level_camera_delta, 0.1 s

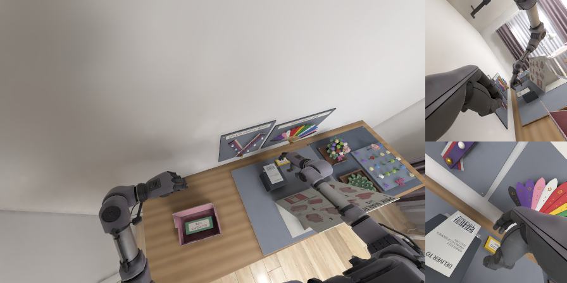R 439 819 300, -1 100 0, -31 0 95, 62, tips 15 8 125, 24 85 126, 5 85 125, -11 40 66, -27 38 59. L -116 589 119, 58 79 20, -72 61 -32, 0, tips 15 -43 122, 21 -52 126, 5 -49 125, -12 -41 60, -27 -39 55. Base. Camera 1722, 0 87 49, 100 0 0

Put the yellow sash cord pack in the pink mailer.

R513513532500501499501i500500500m500500500r500500500l500500500 L500500500t499499500i500502499m500501499r500500500l500501499
